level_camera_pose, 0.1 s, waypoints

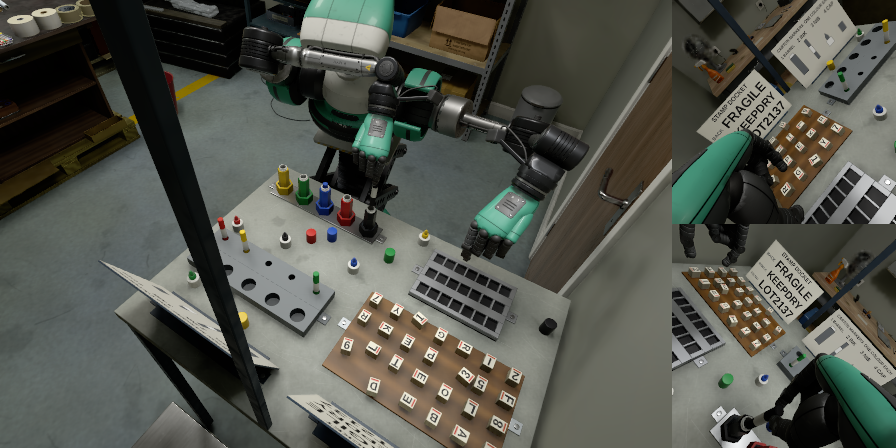R 108 587 668, -1 100 0, -27 -1 -96, 2, tips 15 33 124, 16 56 126, 7 45 63, -10 42 56, -22 42 51. L 286 576 461, 0 100 0, 77 0 64, 26, tips 15 -18 125, 15 -76 125, 7 -43 74, -10 -40 66, -21 -40 59. Base. Camera 1639, 2 75 67, 100 -3 0
R527647417499600500473499404002t500500500i500500500m500500500r500500500l500500500 L572644365500600500577500564026t500500500i500500500m500500500r500500500l500500500 B500500500

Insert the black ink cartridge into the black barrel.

R527651417500600500473500404000t501511497i502488496 L572644365500600500576501564027l499500500 B500501500
